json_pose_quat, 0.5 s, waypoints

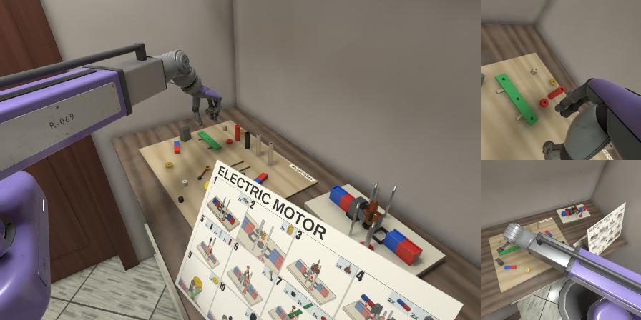R 622 395 154, -4 -9 -99, 95 31 -7, 47, tips 15 17 122, 24 78 123, 6 79 123, -8 31 78, -18 32 70. Base. Camera 282 -422 584, 41 72 -57, 86 -51 -3
{"arm": {"position": [0.622, 0.395, 0.154], "rotation": [0.010, 0.584, 0.810, -0.051], "gripper": 0.047, "thumb": [0.015, 0.017, 0.122], "index": [0.024, 0.078, 0.123], "middle": [0.006, 0.079, 0.123], "ring": [-0.008, 0.031, 0.078], "little": [-0.018, 0.032, 0.070]}, "base": [0.000, 0.000, 0.000]}

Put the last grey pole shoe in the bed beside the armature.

{"arm": {"position": [0.587, 0.549, 0.103], "rotation": [-0.012, 0.558, 0.828, -0.052], "thumb": [0.015, 0.016, 0.122], "index": [0.024, 0.079, 0.123], "ring": [-0.008, 0.031, 0.077]}}
